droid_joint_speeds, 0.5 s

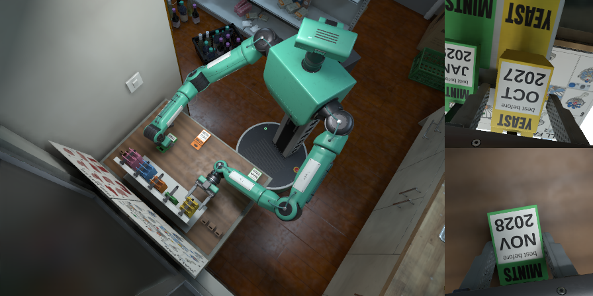R joints 54 21 -50 59 51 -106 7, 679 -248 29, -25 -8 -96, -33 94 0, 55. L joints 66 27 -100 93 -24 -91 109, 728 154 169, 95 32 0, -32 95 0, 70. Torso joints 742. Base. Camera 745 407 1441, -20 -30 -93, -85 53 1

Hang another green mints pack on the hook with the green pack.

[-0.10, 0.14, 0.10, 0.47, -0.03, 0.11, 0.19, 0.53, 0.02, 0.06, 0.06, 0.27, 0.34, -0.08, -0.13, 0.36, 0.000, 0.000, 0.000, 0.000]
